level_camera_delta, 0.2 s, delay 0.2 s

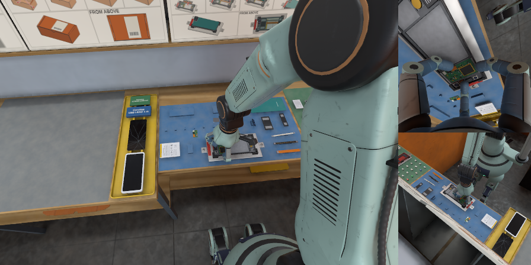R 93 644 329, 0 100 -1, -80 -1 -60, 45, tips 0 -31 132, 26 15 132, -27 15 132. Base. Camera 1488, 0 85 53, 100 0 0

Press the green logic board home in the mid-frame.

R500494500500500500501t500500500i501501501m500500500
